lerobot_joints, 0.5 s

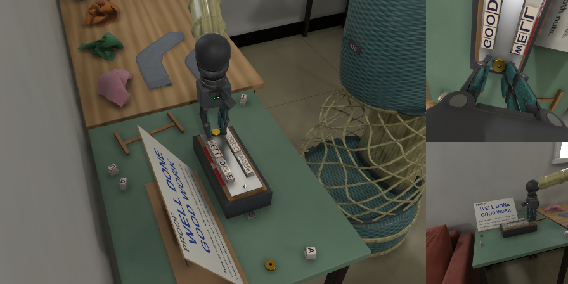R joints 108 18 73 99 105 76 -8, 700 101 86, 0 1 -100, 100 -9 0, 30. Torso joints 486. Camera 973 863 822, -24 -67 -70, -94 35 -2
{"j1.pos": 107.7, "j2.pos": 18.0, "j3.pos": 73.1, "j4.pos": 98.7, "j5.pos": 105.2, "j6.pos": 76.3, "j7.pos": -8.1, "grip.pos": 27, "t1.pos": 486.4}

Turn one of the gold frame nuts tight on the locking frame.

{"j1.pos": 103.8, "j2.pos": 17.9, "j3.pos": 77.5, "j4.pos": 96.6, "j5.pos": 102.3, "j6.pos": 80.2, "j7.pos": -66.7, "grip.pos": 27, "t1.pos": 487.1}
